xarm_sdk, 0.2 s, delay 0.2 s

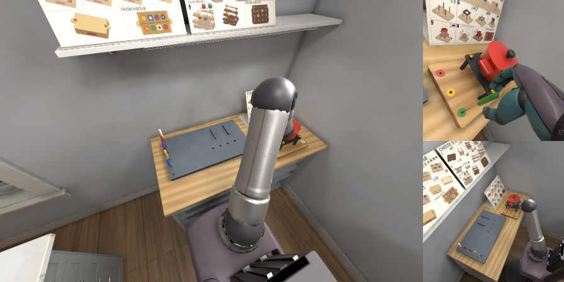R 380 -477 192, 3 -12 -99, 51 -85 12, 38, tips 14 20 124, 21 73 125, 4 75 125, -10 38 59, -21 39 55. Base. Camera 13 121 832, 60 -26 -76, -39 -92 0
arm.set_servo_cartesian([379.6, -476.9, 192.0, 173.1, 1.9, 30.7])
arm.set_gripper_position(340)
arm.move_thumb(14.3, 20.5, 124.4)
arm.move_index(21.1, 72.7, 125.3)
arm.move_middle(4.1, 75.1, 125.2)
arm.move_ring(-9.9, 37.9, 59.1)
arm.move_little(-21.4, 39.2, 54.6)
base.move(0.0, 0.0, 0.0)

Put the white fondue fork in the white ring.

arm.set_servo_cartesian([379.0, -476.8, 206.1, 173.1, 1.9, 30.7])
arm.set_gripper_position(261)
arm.move_thumb(15.3, 26.3, 124.4)
arm.move_index(24.1, 70.9, 125.3)
arm.move_middle(6.1, 70.1, 125.2)
arm.move_ring(-9.9, 39.9, 66.1)
arm.move_little(-21.4, 39.2, 59.7)
